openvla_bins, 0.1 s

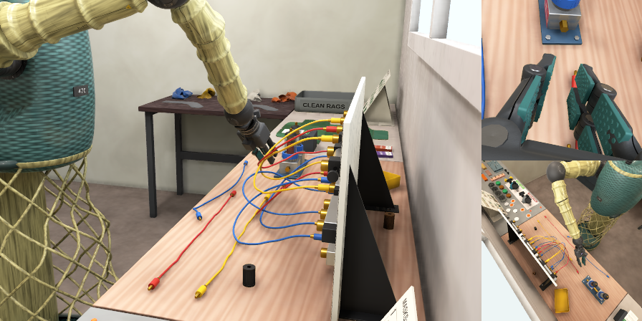R 86 -20 1585, 40 53 75, 82 16 -55, 26. Camera 527, 0 -96 -27

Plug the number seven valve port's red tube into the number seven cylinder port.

136 134 130 129 120 126 60
